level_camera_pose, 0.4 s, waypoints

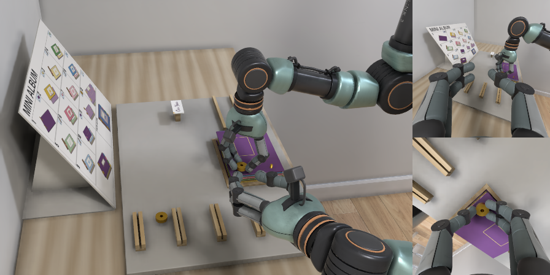R 103 691 855, 0 100 0, -87 0 50, 15, tips 0 -17 145, 12 15 146, -12 15 146. L 87 509 587, -45 20 87, 89 0 46, 23, tips 0 21 145, 12 -20 146, -12 -19 146. Base. Camera 1554, 2 59 81, 100 -3 0
R526673464500600500413500550015t500500500i500500500m500500500 L522627397455520587589500546023t500500500i500500500m500500500 B500500500

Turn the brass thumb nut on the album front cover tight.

R525673463500600500487500599000t500508497i500495498m500495498
